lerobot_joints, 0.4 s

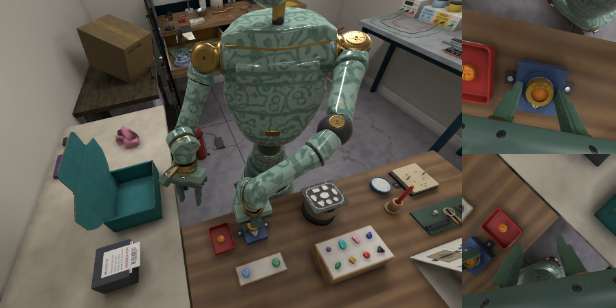R joints 29 23 -12 117 133 161 -38, 467 -276 154, 30 -5 -95, -21 -98 -2, 49. L joints 77 -11 -98 47 -124 89 53, 493 -74 46, -1 -1 -100, -33 94 -1, 49. Torso joints 405. Base. Camera 815 -60 769, -66 -12 -74, -9 99 -8
{"right_j1.pos": 29.2, "right_j2.pos": 23.4, "right_j3.pos": -12.3, "right_j4.pos": 116.6, "right_j5.pos": 132.5, "right_j6.pos": 161.5, "right_j7.pos": -38.5, "right_grip.pos": 45, "left_j1.pos": 77.3, "left_j2.pos": -10.9, "left_j3.pos": -98.5, "left_j4.pos": 46.9, "left_j5.pos": -124.0, "left_j6.pos": 89.1, "left_j7.pos": 52.9, "left_grip.pos": 44, "t1.pos": 404.7, "forward.pos": 0.0, "left.pos": 0.0, "turn_left.pos": 0.0}

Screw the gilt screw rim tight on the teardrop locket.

{"right_j1.pos": 29.2, "right_j2.pos": 23.4, "right_j3.pos": -12.3, "right_j4.pos": 116.7, "right_j5.pos": 132.5, "right_j6.pos": 161.5, "right_j7.pos": -38.5, "right_grip.pos": 45, "left_j1.pos": 75.5, "left_j2.pos": -10.9, "left_j3.pos": -94.2, "left_j4.pos": 46.5, "left_j5.pos": -129.5, "left_j6.pos": 92.0, "left_j7.pos": 100.1, "left_grip.pos": 44, "t1.pos": 404.7, "forward.pos": 0.0, "left.pos": 0.0, "turn_left.pos": 0.0}
